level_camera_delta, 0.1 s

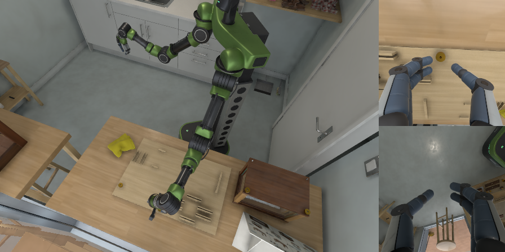R -480 1082 1448, 0 100 0, 78 0 -63, 32, tips 0 -25 145, 12 24 147, -12 24 147. L -95 1141 222, 0 100 1, -93 -1 37, 36, tips 0 27 146, 12 -26 147, -12 -26 147. Base. Camera 2038, 5 83 55, 100 -6 0

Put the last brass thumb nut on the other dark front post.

R500500500500500500501t500500500i500500499m500500500 L501507500499500500499t500500500i500501500m500500500 B500500500
